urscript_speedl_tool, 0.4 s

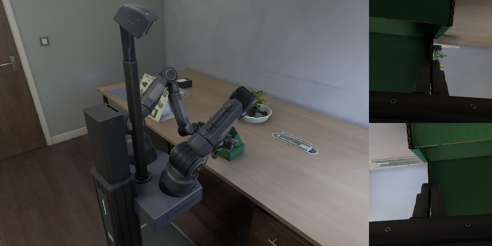R 290 732 1173, 70 34 63, -67 -1 74, 2. L 159 732 1315, 69 34 65, -69 1 73, 2. Base. Camera 848, 0 46 89, 100 0 0

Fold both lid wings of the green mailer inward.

speedl(in_tool([0.032, 0.001, -0.008, -0.01, -0.32, 0.00]), a=5) # right
rq_move(254) # right
speedl(in_tool([0.031, -0.001, -0.008, 0.00, -0.32, -0.02]), a=5) # left
rq_move(255) # left
set_base([0.000, 0.000, 0.000])
